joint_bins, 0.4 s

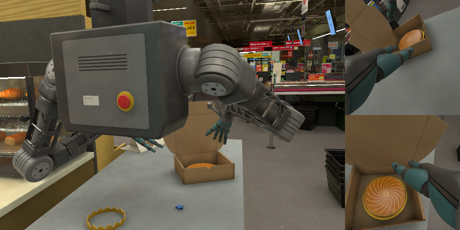R joints 52 28 -59 85 56 -68 44, 586 -59 974, -31 28 -91, 95 18 -27, 49, tips 69 88 87, 34 146 94, 6 157 97, -22 145 97. L joints -18 24 -3 135 28 -75 -14, 389 216 955, 7 5 -100, -84 54 -3, 48, tips 69 -87 87, 34 -146 94, 6 -154 101, -23 -148 94. Torso joints 454. Base. Camera -644 -458 1344, 88 43 -17, 44 -90 -4

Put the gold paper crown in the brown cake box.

128 128 128 128 128 128 128 130 128 128 128 128 128 128 128 128 128 128 128 128 112 126 144 132 124 128 155 127 128 128 128 128 128 128 128 128 128 128 128 128 128 128 128 128
